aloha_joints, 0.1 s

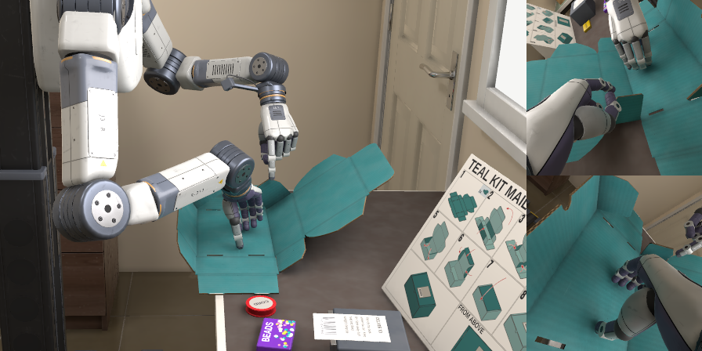R joints -2 31 -39 116 42 -59 -48, 336 -60 18, 18 0 -98, 9 100 2, 66, tips 15 5 124, 19 86 126, 4 87 125, -13 88 122, -28 90 109. L joints 18 38 -35 113 62 -75 -38, 412 125 105, 0 6 -100, -17 98 6, 0, tips 32 -78 94, 29 -111 121, 5 -40 64, -9 -37 59, -22 -37 54. Torso joints 767. Base. Camera 240 -1583 720, 9 93 -35, 100 -8 3
[0.314, 0.659, -0.619, 1.974, 1.086, -1.313, -0.660, 0.00, 0.032, -0.078, 0.094, 0.029, -0.111, 0.121, 0.005, -0.040, 0.064, -0.009, -0.037, 0.059, -0.022, -0.037, 0.054, -0.029, 0.535, -0.680, 2.018, 0.726, -1.031, -0.833, 0.69, 0.015, 0.005, 0.124, 0.019, 0.086, 0.126, 0.004, 0.087, 0.125, -0.013, 0.088, 0.122, -0.028, 0.090, 0.109, 0.767, 0.000, 0.000, 0.000]

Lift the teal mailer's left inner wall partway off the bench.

[0.218, 0.763, -0.513, 2.037, 1.237, -1.244, -0.732, 0.00, 0.032, -0.078, 0.094, 0.029, -0.110, 0.121, 0.005, -0.039, 0.064, -0.009, -0.037, 0.059, -0.022, -0.037, 0.054, -0.030, 0.538, -0.685, 1.982, 0.752, -1.005, -0.867, 0.68, 0.015, 0.007, 0.124, 0.021, 0.086, 0.125, 0.004, 0.087, 0.125, -0.012, 0.087, 0.122, -0.028, 0.090, 0.109, 0.766, 0.000, 0.000, 0.000]
